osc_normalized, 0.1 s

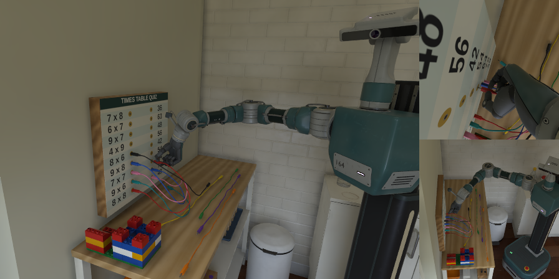R 636 -411 147, 76 23 -60, -38 -60 -71, 0, tips 18 35 106, 18 57 108, 6 44 66, -10 42 58, -22 41 53. Base. Camera 667 543 511, -24 -93 -26, -97 24 5

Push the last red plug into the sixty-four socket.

[0.008, -0.009, 0.000, 0.000, 0.000, 0.000, 1.00, 0.006, 0.019, -0.013, 0.006, -0.019, -0.013, 0.000, 0.000, 0.000, -0.006, 0.006, -0.007, 0.005, 0.006, -0.006, 0.000, 0.000, 0.000]
